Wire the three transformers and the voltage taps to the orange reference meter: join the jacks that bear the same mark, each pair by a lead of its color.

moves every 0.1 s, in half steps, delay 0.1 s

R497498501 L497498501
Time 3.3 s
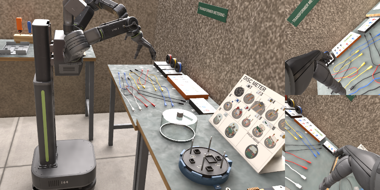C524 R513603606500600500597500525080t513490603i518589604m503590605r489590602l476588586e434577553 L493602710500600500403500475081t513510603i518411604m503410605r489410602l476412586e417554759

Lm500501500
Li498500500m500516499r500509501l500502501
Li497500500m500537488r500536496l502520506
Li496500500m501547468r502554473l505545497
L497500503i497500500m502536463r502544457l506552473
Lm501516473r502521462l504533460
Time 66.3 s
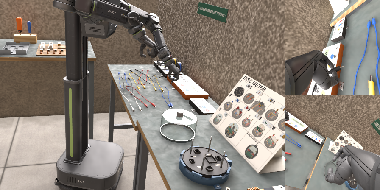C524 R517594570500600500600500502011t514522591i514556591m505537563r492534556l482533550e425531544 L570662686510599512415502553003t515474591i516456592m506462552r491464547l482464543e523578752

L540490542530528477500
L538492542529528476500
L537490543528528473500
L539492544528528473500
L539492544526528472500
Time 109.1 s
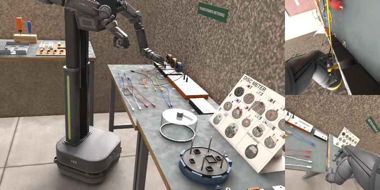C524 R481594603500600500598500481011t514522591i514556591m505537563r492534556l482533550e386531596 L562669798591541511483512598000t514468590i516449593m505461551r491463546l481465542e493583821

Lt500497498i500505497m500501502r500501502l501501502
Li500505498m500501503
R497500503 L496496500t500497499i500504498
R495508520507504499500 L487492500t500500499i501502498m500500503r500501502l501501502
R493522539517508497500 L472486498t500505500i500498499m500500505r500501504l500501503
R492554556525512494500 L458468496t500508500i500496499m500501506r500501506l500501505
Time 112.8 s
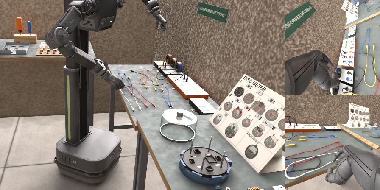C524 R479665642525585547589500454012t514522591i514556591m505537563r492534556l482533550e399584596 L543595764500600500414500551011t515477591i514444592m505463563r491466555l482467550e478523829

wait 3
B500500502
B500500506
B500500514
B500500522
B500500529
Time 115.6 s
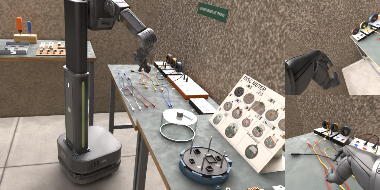C524 R515665732471585545584500554012t514522591i514556591m505537563r492534556l482533550e514584637 L441595848500600500413500450011t515477591i514444592m505463563r491466556l482467550e355523825

B500500571
B500499566
B500500561
B500500556
B500500550
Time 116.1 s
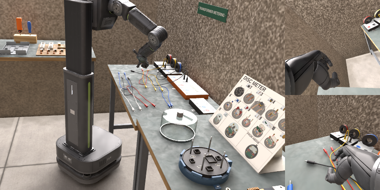C524 R509665754461585536568500573012t514522591i514556591m505537563r492534556l482533550e532584663 L409595849500600500428500431011t515477591i514444592m505463563r491466555l482467550e331523805

B500500543
B500500536
B500500530
B500500523
B500500515
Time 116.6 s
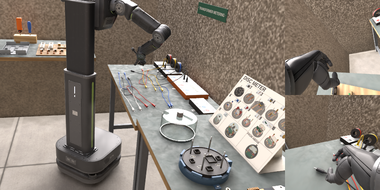C524 R503665767456585530557500582012t514522591i514556591m505537563r492534556l482533550e539584681 L390595846500600500438500421011t515477591i514444592m505463563r491466555l482467550e319523790

B500500507
hold
hold
R498516499
R498534499
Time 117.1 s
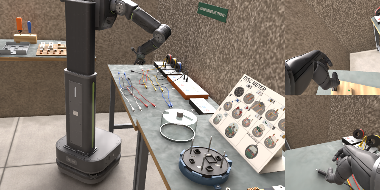C524 R502665768456585530556500583012t514522591i514556591m505537563r492534556l482533550e540584684 L388595845500600500440500420011t515477591i514444592m505463563r491466556l482467550e317523787

R498546499
R498544499
R499532497
hold
hold
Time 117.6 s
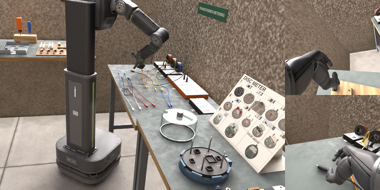C524 R502674768456585530556500583012t514522591i514556591m505537563r492534556l482533550e537590685 L388595845500600500440500420011t515477591i514444592m505463563r491466556l482467550e317523787

hold
hold
R485518509500502500500
R471538515
R466554517500504500500
R473552512
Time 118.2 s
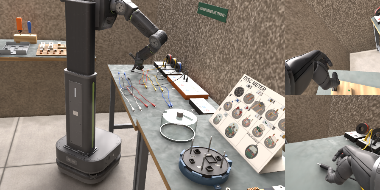C524 R499678770456585530556500583012t514522591i514556591m505537563r492534556l482533550e535594686 L388595845500600500440500420011t515477591i514444592m505463563r491466555l482467550e317523787

R484536506
R493518501
hold
hold
hold
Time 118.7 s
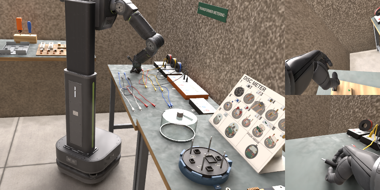C524 R497683771456585530557500582011t515523590i515557591m505537562r492534556l482533550e530600687 L388595845500600500440500420011t515477591i514444592m505463563r491466555l482467550e317523787

R498502499
hold
hold
R499500497
hold
hold
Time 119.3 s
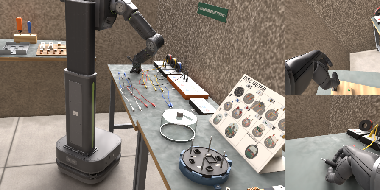C524 R497683772456585530557500582011t515523590i515557591m505537562r492534556l482533550e530600687 L388595845500600500440500420011t515477591i514444592m505463563r491466556l482467550e317523787

Rt500502501i500497501
Rt500505500i500495500
hold
Ri501495500
Ri501495500
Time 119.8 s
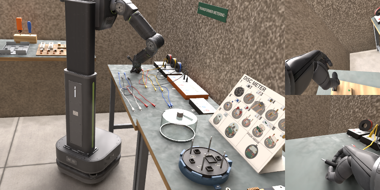C524 R497683771456585530557500582006t515526590i515553592m505537562r492534556l482533550e530600687 L388595845500600500440500420011t515477591i514444592m505463563r491466556l482467550e317523787

Ri501495500
Rt500498500i500499500
Rt500501499i500498498m500500499r500500499
Rt500504498i500495497m500500497r500500497l500500498
Rt500507497i501493496
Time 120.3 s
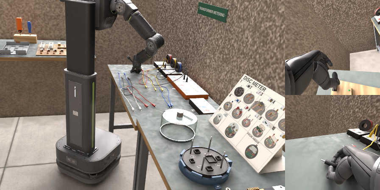C524 R497683772457585530557500582004t515526590i516549592m505537562r492534556l482533550e530600687 L388595845500600500440500420011t515477591i514444592m505463563r491466555l482467550e317523787

Rm500500497l501500498
R500492500i501495499m500500497r500500498l501500498
R500482500t500503499i500497499r500500498
R501468498m500500497r500500498l500500498e521478503
R499458497r500500498l500500498
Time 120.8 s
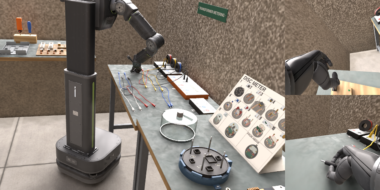C524 R497682772456585530557500582002t514528590i515548591m505537557r492534552l483533547e531600687 L388595845500600500440500420011t515477591i514444592m505463563r491466555l482467550e317523787

R501452498
R499454497
R499468497
R499484497
hold
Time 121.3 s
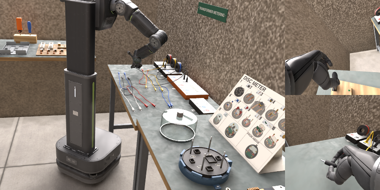C524 R497674771457585530557500582002t514527590i515548591m505537555r492533550l482533545e535594687 L388595845500600500440500420011t515477591i514444592m505463563r491466556l482467550e317523787

hold
hold
R510490507496496494500t501506498i501494498m500501499r500501499l500501499
R519480515491492485500t501507497i501493497
R534472527487488476500t501508497i501492496m500501498r500501498l500501499
R542468532483484470500l500501499
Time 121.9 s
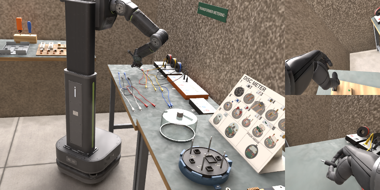C524 R498672773459587528556500583002t514527590i515547592m505537555r492534549l482534544e537592688 L388595845500600500440500420011t515477591i514444592m505463563r491466555l482467550e317523787

R545468536481482465500t501508497
R547468537482480463500m500500499r499501499l500501499
R548470535482480463500
R547472537482480463500
R547474537482480461500e513484548
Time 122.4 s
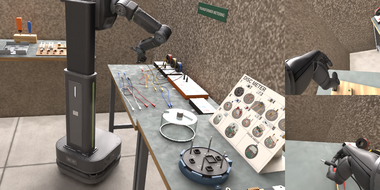C524 R509666780479597512544499590002t514528590i515547591m505538553r491535547l482535543e542587697 L388595845500600500440500420011t515477591i514444592m505463563r491466555l482467550e317523787

R547476537485480460500e512486547
R549478538488480459500
R549480538488480459500
R549480538490482460500
R547482537490482458500t501509496i502492495r500501499
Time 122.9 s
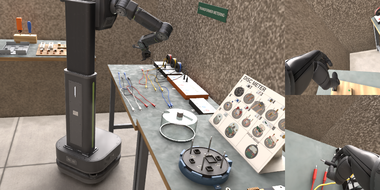C524 R520661788507600499530498595002t514528590i515547591m505538553r491535547l482536543e545584707 L388595845500600500440500420011t515477591i514444592m505463563r491466555l482467550e317522787

R548482535492482459500
R546482534493482457500
R548482535495482458500t501508497i500493497
R548484535495480458500t501509496i500492496
R549484533497480459500t501508497
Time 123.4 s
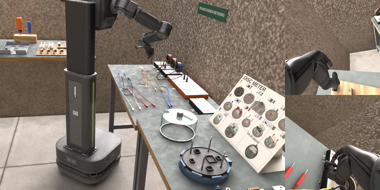C524 R531657796537593496516497599002t514528590i516547591m505538553r491536547l482536543e545585714 L388595845500600500440500420011t515477591i514444592m505463563r491466555l482467550e317522787

R549484533498482457500t502509496
R549484533499482458500e496498527
R549486533500482456500t501508496e497498525
R549484533502480457500
R549486533504482458500
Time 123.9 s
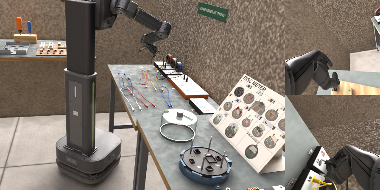C524 R543654804564576502501497600002t515528590i515547591m505538553r491536547l482536543e544584720 L388595845500600500440500420011t515477591i514444592m505463563r491466556l482467550e317522787

R549488533506482459500
R549496531506482459500
R543520526505484465500t501509496
R533546519504488473500t501511495i502490494
R519560511503492484500t501512494i502489493
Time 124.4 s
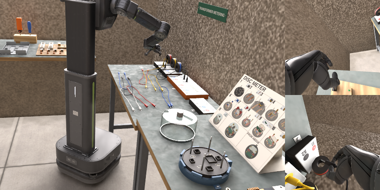C524 R554652811584553514486496599002t514528590i515547591m505538553r491536547l482536543e542586723 L388595845500600500440500420011t515477591i514444592m505463563r491466556l482467550e317522787

R507560503t502514493i503487492
R501542498t503515492i502486491
R499524497t503514493i502487492
Rt502509496i502492496
Rt501508497i501493497
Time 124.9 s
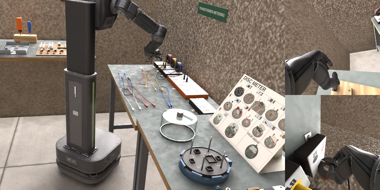C524 R557662813587547517483496598001t514528590i516546591m505538553r491536547l482536543e538593727 L388595845500600500440500420011t515477591i514444592m505463563r491466556l482467550e317522787

Ri501493496
hold
hold
hold
R503506499e498500510
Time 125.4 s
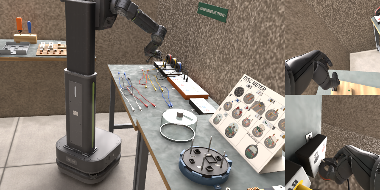C524 R557663813587547517483496598002t514528590i515547592m505538553r491536547l482536543e538593727 L388595845500600500440500420011t515477591i514444592m505463563r491466556l482467550e317522787

R504512500
R503514499
R501512498
R499510497
R499508497
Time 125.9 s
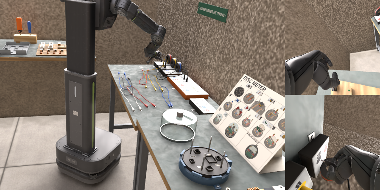C524 R558665813587547517483496598002t514528590i515547592m505538553r491536547l482536543e537594728 L388595845500600500440500420011t515477591i514444592m505463563r491466556l482467550e317522787

R501508498
R501506498503500499500
R499504497508500497500
R498502495511500494500
R498502495511500494500t502509496i502492496
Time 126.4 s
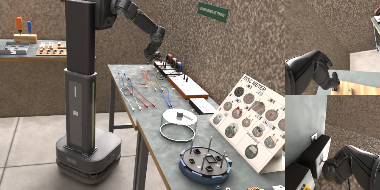C524 R558667813587546518483495598002t514528590i515547592m505538553r491536547l482536543e536595728 L388595845500600500440500420011t515477591i514444592m505463563r491466556l482467550e317522787

Rt502511495i502490495
R499500497t503512494i502489493
Rt503514493i502487492
Rt503515492i502486490
Rt503516491i503485490
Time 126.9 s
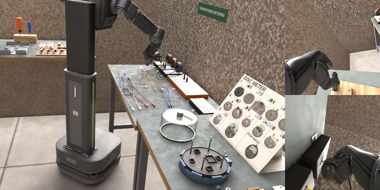C524 R557667813588543520483490598001t514528590i516547592m505538553r491536547l482536543e535597728 L388595845500600500440500420011t515477591i514444592m505463563r491466556l482467550e317522787

Rt504517490i504484489
R501500498t504523484i505479483
R502502496t504520488i504482487
R502504496t503516491i503485490
R500508496503500503500t503515492i503486491
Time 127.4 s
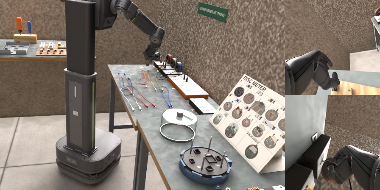C524 R557667813588543520483490598001t514529590i516546591m505538553r491536547l482536543e535597728 L388595845500600500440500420011t515477591i514444592m505463563r491466556l482467550e317522787

R500514496507500508500t504518489i504483488
R502520496512500512500t504520487i504481486
R502524495517500516500t505523485i505479483
R502524495519500517500t506525482i506477480
R502524495514500513500t508526480i506476478
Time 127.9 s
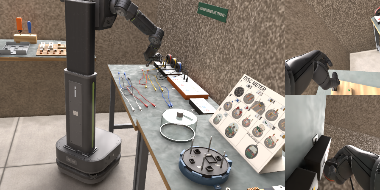C524 R557669813585547523483483597000t511530589i516547591m505538553r491536547l482536543e534598728 L388595845500600500440500420011t515477591i514444592m505463563r491466556l482467550e317522787

R502524495507500508500t509527480i507475478
R502522495t510526481
R502514496498500499500
R502504496489500491500
R499496497481500485500
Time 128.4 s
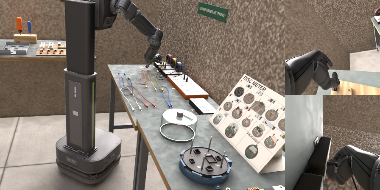C524 R557671813583550526485476596000t509531588i516547591m505538553r491536547l482536543e533600727 L387595845500600500440500420011t515477591i514444592m505463563r491466555l482467550e317523787

R499494497481500485500
hold
hold
hold
hold
